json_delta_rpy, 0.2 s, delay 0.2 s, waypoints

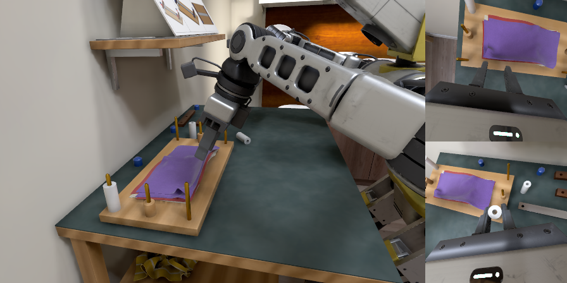R 479 6 152, 59 27 -76, 42 -91 0, 23. L 465 285 127, 42 -3 -91, -8 -100 0, 36. Base. Camera 335 738 342, 23 -89 -39, -97 -23 -3

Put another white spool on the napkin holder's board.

{"right": {"position": {"x": 1.3, "y": 11.2, "z": -9.5}, "rotation": {"roll": 0.1, "pitch": -0.1, "yaw": -0.1}, "grip": 0.00}, "left": {"position": {"x": 0.1, "y": 1.1, "z": -0.4}}, "base": {"forward": -0.4, "left": 0.0, "turn_left": 0.0}}
